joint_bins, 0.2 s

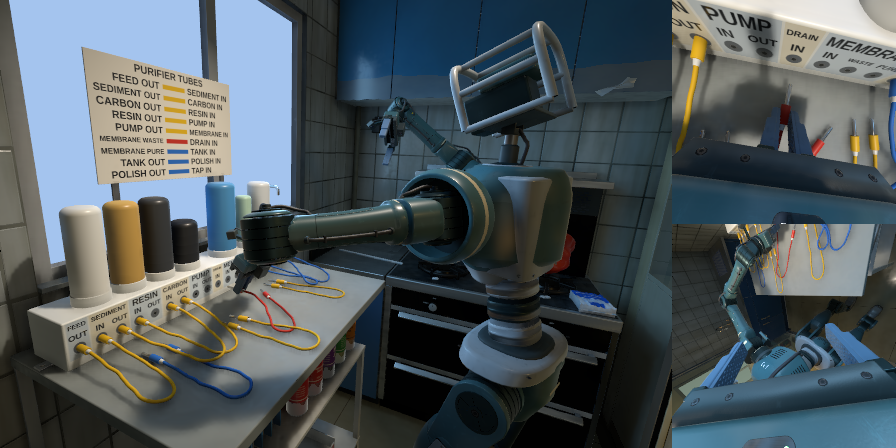R joints 104 24 -58 63 -48 107 -145, 451 -70 438, -32 65 -69, 35 -60 -72, 110. L joints 79 70 -92 102 57 -64 63, 526 405 48, 46 18 -87, 36 -93 0, 12. Torso joints 457. Base. Camera -293 778 431, 74 -64 -22, -65 -76 4

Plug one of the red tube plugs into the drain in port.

128 128 128 128 128 128 128 255 128 119 131 110 131 129 126 1 128 128 128 128
